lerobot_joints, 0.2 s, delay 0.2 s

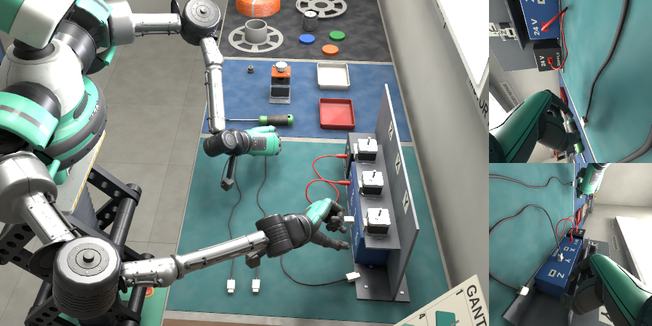R joints 81 51 -93 86 114 -18 -101, 649 -157 978, 81 4 -59, -5 100 0, 14, tips 15 26 124, 15 68 125, 6 44 74, -10 40 66, -22 39 60. L joints 89 29 -120 105 30 -103 69, 475 214 898, 1 81 -59, -100 1 -1, 14, tips 15 -26 124, 15 -67 125, 7 -44 75, -10 -40 66, -21 -39 60. Torso joints 308. Base. Camera 499 -865 1840, -6 73 -68, 100 7 0
{"right_j1.pos": 81.4, "right_j2.pos": 51.2, "right_j3.pos": -93.2, "right_j4.pos": 85.7, "right_j5.pos": 113.9, "right_j6.pos": -17.8, "right_j7.pos": -100.8, "right_grip.pos": 15, "right_thumb_x.pos": 15.0, "right_thumb_y.pos": 26.2, "right_thumb_z.pos": 124.5, "right_index_x.pos": 15.0, "right_index_y.pos": 67.5, "right_index_z.pos": 125.5, "right_middle_x.pos": 6.2, "right_middle_y.pos": 43.8, "right_middle_z.pos": 73.8, "right_ring_x.pos": -9.9, "right_ring_y.pos": 40.3, "right_ring_z.pos": 65.8, "right_little_x.pos": -21.5, "right_little_y.pos": 38.9, "right_little_z.pos": 59.7, "left_j1.pos": 89.0, "left_j2.pos": 28.7, "left_j3.pos": -120.0, "left_j4.pos": 104.6, "left_j5.pos": 30.0, "left_j6.pos": -103.4, "left_j7.pos": 68.7, "left_grip.pos": 15, "left_thumb_x.pos": 14.7, "left_thumb_y.pos": -26.4, "left_thumb_z.pos": 124.5, "left_index_x.pos": 15.0, "left_index_y.pos": -67.1, "left_index_z.pos": 125.5, "left_middle_x.pos": 6.6, "left_middle_y.pos": -44.0, "left_middle_z.pos": 74.7, "left_ring_x.pos": -9.6, "left_ring_y.pos": -40.3, "left_ring_z.pos": 65.7, "left_little_x.pos": -21.5, "left_little_y.pos": -38.6, "left_little_z.pos": 59.9, "t1.pos": 307.9, "forward.pos": 0.0, "left.pos": 0.0, "turn_left.pos": 0.0}

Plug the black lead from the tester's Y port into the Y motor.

{"right_j1.pos": 65.3, "right_j2.pos": 46.9, "right_j3.pos": -77.7, "right_j4.pos": 72.8, "right_j5.pos": 128.5, "right_j6.pos": -27.7, "right_j7.pos": -130.8, "right_grip.pos": 15, "right_thumb_x.pos": 15.1, "right_thumb_y.pos": 26.0, "right_thumb_z.pos": 124.4, "right_index_x.pos": 14.9, "right_index_y.pos": 67.6, "right_index_z.pos": 125.4, "right_middle_x.pos": 6.1, "right_middle_y.pos": 44.0, "right_middle_z.pos": 73.7, "right_ring_x.pos": -9.9, "right_ring_y.pos": 40.4, "right_ring_z.pos": 65.7, "right_little_x.pos": -21.3, "right_little_y.pos": 38.8, "right_little_z.pos": 59.7, "left_j1.pos": 88.8, "left_j2.pos": 28.6, "left_j3.pos": -120.1, "left_j4.pos": 104.4, "left_j5.pos": 29.9, "left_j6.pos": -103.3, "left_j7.pos": 68.8, "left_grip.pos": 15, "left_thumb_x.pos": 14.5, "left_thumb_y.pos": -25.9, "left_thumb_z.pos": 124.8, "left_index_x.pos": 14.5, "left_index_y.pos": -67.4, "left_index_z.pos": 125.5, "left_middle_x.pos": 6.6, "left_middle_y.pos": -44.0, "left_middle_z.pos": 74.7, "left_ring_x.pos": -9.7, "left_ring_y.pos": -40.2, "left_ring_z.pos": 65.7, "left_little_x.pos": -21.3, "left_little_y.pos": -38.6, "left_little_z.pos": 60.0, "t1.pos": 309.2, "forward.pos": 0.1, "left.pos": -0.1, "turn_left.pos": 0.0}
